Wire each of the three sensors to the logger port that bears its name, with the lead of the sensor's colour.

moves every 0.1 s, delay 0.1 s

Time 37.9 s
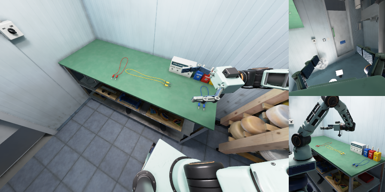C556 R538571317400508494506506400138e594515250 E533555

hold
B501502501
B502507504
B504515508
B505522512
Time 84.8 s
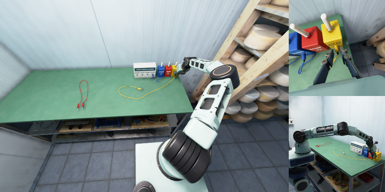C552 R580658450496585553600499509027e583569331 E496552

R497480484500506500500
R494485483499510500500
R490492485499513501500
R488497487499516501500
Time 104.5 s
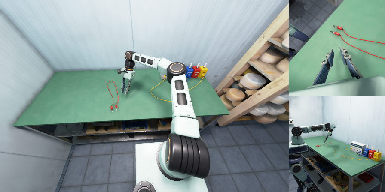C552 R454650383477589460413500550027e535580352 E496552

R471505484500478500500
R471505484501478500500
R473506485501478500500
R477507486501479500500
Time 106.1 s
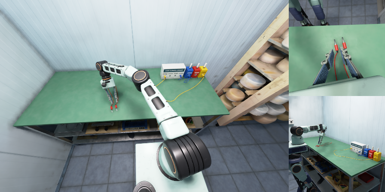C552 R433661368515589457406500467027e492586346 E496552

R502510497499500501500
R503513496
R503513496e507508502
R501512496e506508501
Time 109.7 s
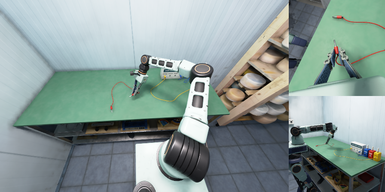C552 R478652383464589471438500578013e564576344 E496552

R538498514500521500500
R540498514500522500500
R539498513499521500500
R538498513499521500500e526493478
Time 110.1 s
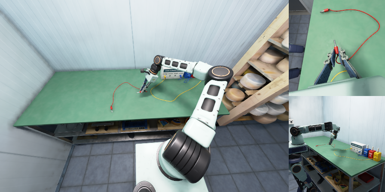C552 R495652388457589484466500594013e579573335 E496552

R537498514500521499500e524495478
R537499514500520499500
R536500513500521500500
R536501513500522500500
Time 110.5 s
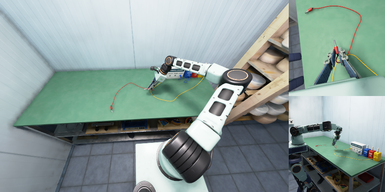C552 R511651394454589498497500600013e590570325 E496552

R535501513500521500500
R535501513500521500500
R535502512500521500500e511493484
R535501512500521499500e509492485
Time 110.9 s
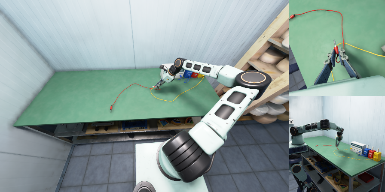C552 R527651400456589513529500596013e596565316 E496552

R536502513499521499500
R535502513500521500500
R535501512500521500500
R535501512500521500500
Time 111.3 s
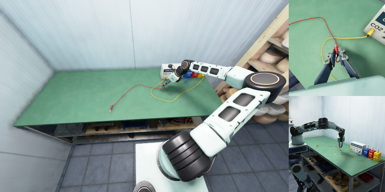C552 R542652405462589526558501581013e600562310 E496552

R535502512500521499500
R536502513500521499500e498489496
R535501513500521500500
R536502512500521500500
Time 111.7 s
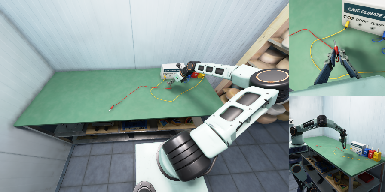C552 R558653410473589537581500559013e600556307 E496552

R535502511500521499500
R535501512500521499500
R535502512499521500500
R532502511499520500500e492494507
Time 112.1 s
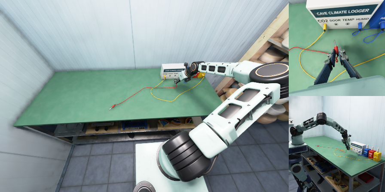C552 R573653416486589543595500531013e597551308 E496552

R528501510500517499500e493495507
R521501507500513499500e493495506
R514500505500508500500e494496505
R507500502500504500500e497497502
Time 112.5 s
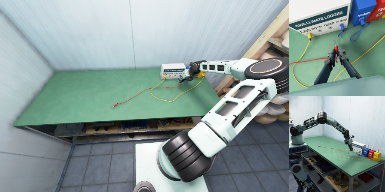C552 R584654419496589545600500508013e594549311 E496552

hold
hold
hold
hold
B500497500
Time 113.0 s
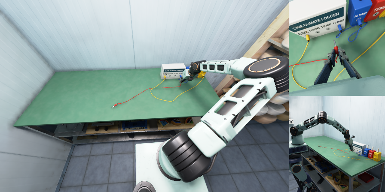C552 R586654419497589545600500506013e593549311 E496552

B500492500
B500486500
B500481500
B500477500
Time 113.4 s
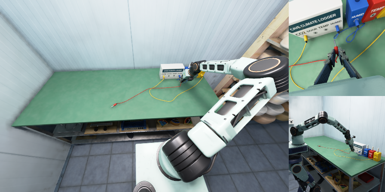C552 R586654419497589545600500506013e592549311 E496552

B500473500
B500469500
B500466500
B499465500
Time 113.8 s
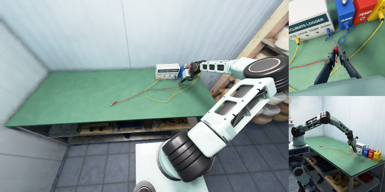C552 R586654419497589545600500506013e591549311 E496552

B499464500
B500464500
B500466500
B500467500
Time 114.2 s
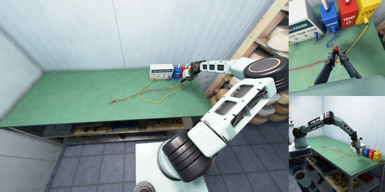C552 R585654419497589545600500506013e591549311 E496552

B500469500
B500473500
B500478500
B500482500
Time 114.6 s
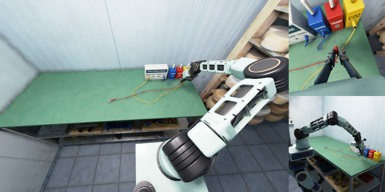C552 R585654419497589545600501506013e592549311 E496552

B500487500
B500492500
hold
hold
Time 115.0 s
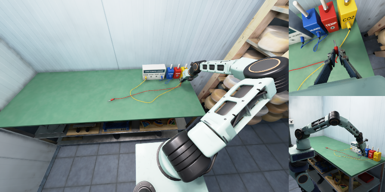C552 R585654419497589545600501506013e593549311 E496552

R499503504
R499506508
R499511514
R499513519
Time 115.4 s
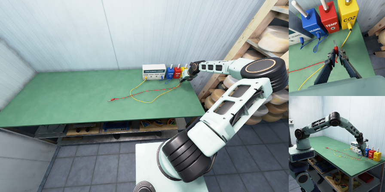C552 R585656422497589545600500506013e593550313 E496552

R499513522
R499511521500501499500
R499506515
R499502510
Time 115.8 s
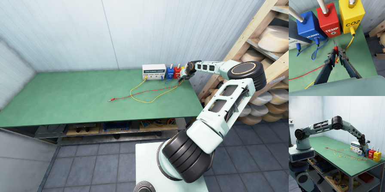C552 R585661431497590544600500506014e590558320 E496552

R500500505
hold
hold
R500499500
hold
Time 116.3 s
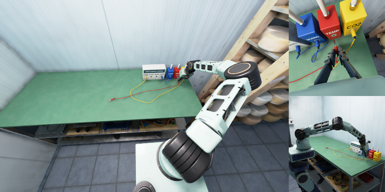C552 R584662433498589545600500506014e589560323 E496552

hold
hold
R501500501
hold
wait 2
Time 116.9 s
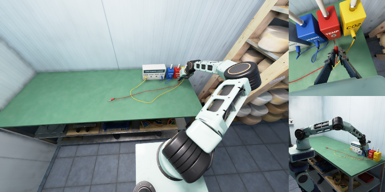C552 R585661433498589545600500506014e589560323 E496552

R501499504
R502499509
R501500511
R500500510
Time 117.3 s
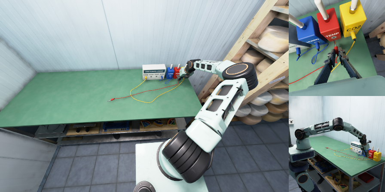C552 R585661435498589545600500506014e589561324 E496552

R500500509
R499500510501500500500
R500499510
R500499510501500500500
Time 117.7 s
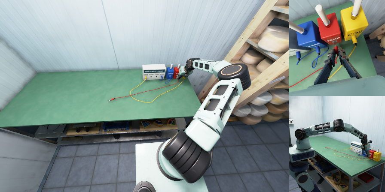C552 R585661439498589545600500506014e587565327 E496552

R499499511502500500500
R499498513
R500498512502500500500
R500498514503500500500
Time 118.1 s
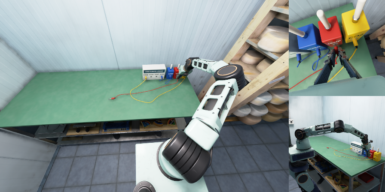C552 R585661442497590544600500506014e585567329 E496552

R499498516
R499497518
R499497515
R499497513504501500500
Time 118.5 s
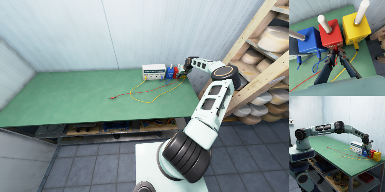C552 R585661445497590544600500506014e584569331 E496552

hold
R500497511504500500500
R500497508503500500500e503503499
R500498503502500500500
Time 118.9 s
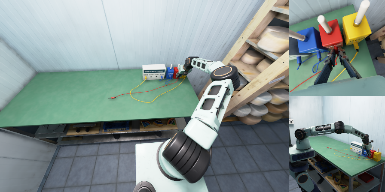C552 R585661445497589545600500506014e584570332 E496552

R500499500501501500500
R500500497
R500500496500500500500
hold
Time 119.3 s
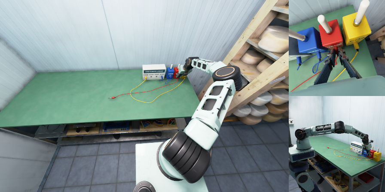C553 R585662444497589546600500506014e585569330 E496552

hold
R500499499500500500500
hold
R500499499
hold
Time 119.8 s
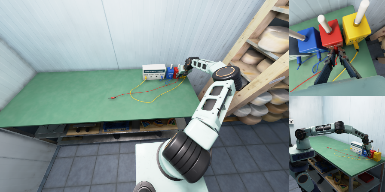C552 R585662444497589546600500506014e585569330 E496552

R500500500
hold
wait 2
R500500500500500500513
hold
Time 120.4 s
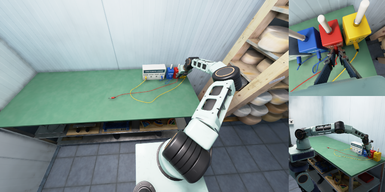C552 R585662445497589546600500506014e585569330 E496552

hold
hold
hold
R500497497
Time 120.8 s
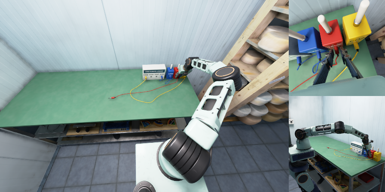C552 R585662445497589546600500506027e585569330 E496552

R501493493499500500500
R500486490
R497480488499499500500
R489478485500496500500
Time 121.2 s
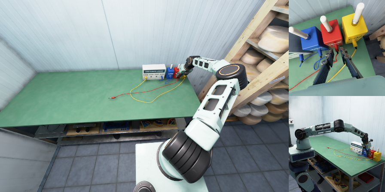C552 R585657441497589545600500506027e586566328 E496552

R478480483500493500500
R467485482500490500500
R458491483500487501500e503487490
R453495483500485501500e503492493
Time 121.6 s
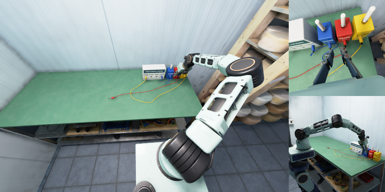C552 R573649434492589545598500518027e587555322 E496552

R451496484500485500500e500493496
R450496484500485500500
R450497483500485501500
R450496483500485501500
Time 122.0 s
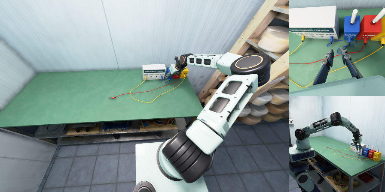C552 R552648427482589542592499539027e587551320 E496552

R450497483500485501500
R449496483500484501500e497501503
R450496483500484501500e497503505
R450497483500485501500e495503507
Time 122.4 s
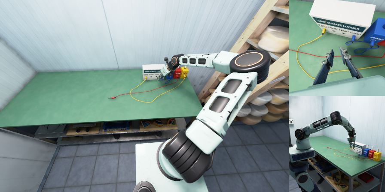C552 R530646420472588537580500560027e585549321 E496552

R451498483500485501500e493503509
R450500482500484501500e492505510
R450502483501485501500e490507512
R450504483501485501500e488508514
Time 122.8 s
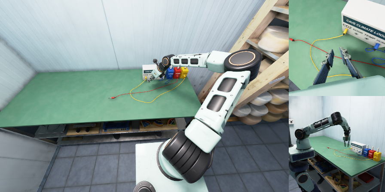C552 R508646412464588530565500576027e582550325 E496552

R451505483500485501500e486510516
R451506483500485501500e485512517
R451506483500485500500e483513518
R451506483500485500500
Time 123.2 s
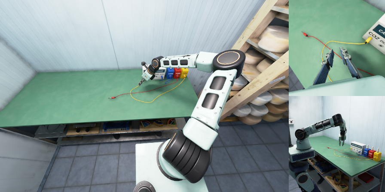C552 R486648405457588522546500589027e575554331 E496552

R451506483500485501500
R451506483500485501500
R451506483500485501500
R451507483501485501500e474518517
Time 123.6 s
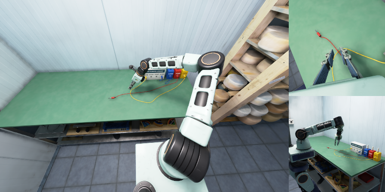C552 R465651398453588511524501597027e565559340 E496552

R451507483501485501500e471520517
R453508484500485501500e469521516
R456510485500485501500
R465513488500486501500
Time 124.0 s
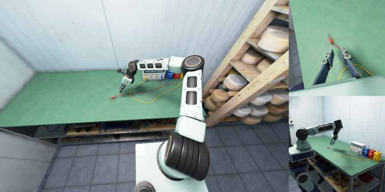C552 R444655391451587500501501600027e553568347 E496552

R474514491500488501500
R483513495500491501500
R490510498501494501500
R496506500
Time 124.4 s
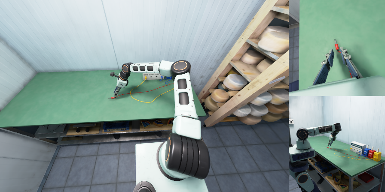C552 R433660387451587491484501599027e542576351 E496552

R499502499500499500500
R500500500
hold
hold
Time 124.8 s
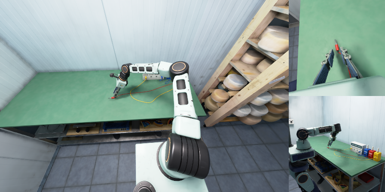C552 R432661387451587491482501598027e540578351 E496552

R500502500
R499504500
R497508500
R496512500
R495514500501500500500
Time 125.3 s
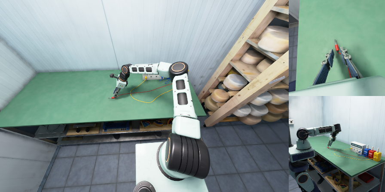C552 R432663387451587491483501598027e540579352 E496552

R495513499
R495511498e494510502
R494510499
R495508500
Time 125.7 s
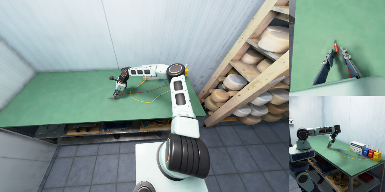C552 R430669387451587491482500598027e537582352 E496552

R497506500500500500500
hold
hold
hold
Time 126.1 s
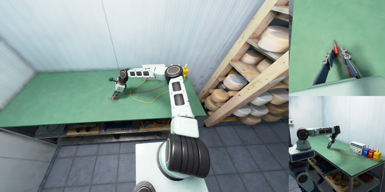C552 R428671387451587491482500598027e536584352 E496552

hold
R500501500
R499502500
hold
hold
R500502500500500500473
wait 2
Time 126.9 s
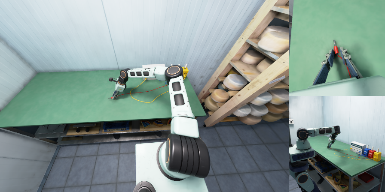C552 R428671387451587492483499598024e536584352 E496552

hold
hold
hold
R500499499499501500500
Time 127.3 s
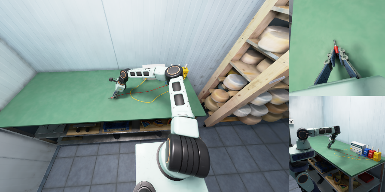C552 R428672387451587492482499598014e536584352 E496552

R501495499499503500500
R503487501500506500500
R506478502500510499500
R511473503500514499500
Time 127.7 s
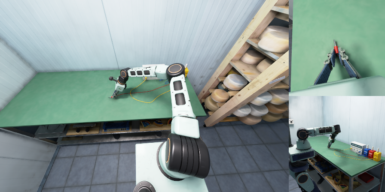C552 R429668387450587495489500599014e537581352 E496552

R517472505500516500500
R526476508499518500500e523466489
R536483512499518500500e526470487
R543490515500518500500e526473486
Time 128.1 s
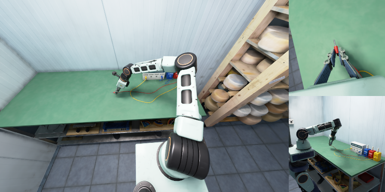C552 R438657390451587508515500599014e544565349 E496552

R549493517500518500500e527474484
R551494517499518500500e525475483
R552495517499519499500e521475482
R550496517499519499500
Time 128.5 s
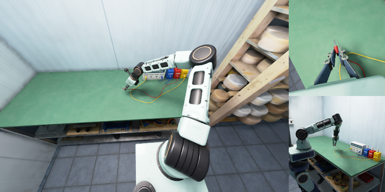C552 R460654397454587521542500591014e556554342 E496552

R551497518500518499500
R552498518500518499500
R551499517500519500500e509482484
R551501517500519500500
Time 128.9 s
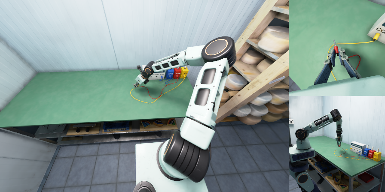C552 R482652404462587532565500576014e562544334 E496552

R551503518500518499500
R551504518500518499500
R551504517500519499500e500490493
R550504517500519499500e500493495
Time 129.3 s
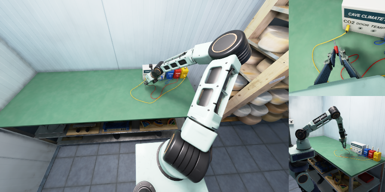C552 R505653412473587542584500555014e564537329 E496552

R549505517499518500500e497494498
R543506518500518500500e491495502
R535509520500519499500
R524512520500518499500
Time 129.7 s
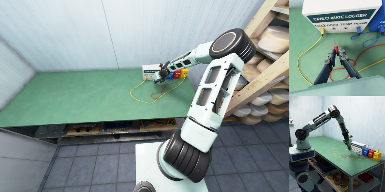C552 R525656419485587547596500529014e564536328 E496552

R511513518500515499500
R504511514500512500500
R500508510500508500500
R500504506500505499500
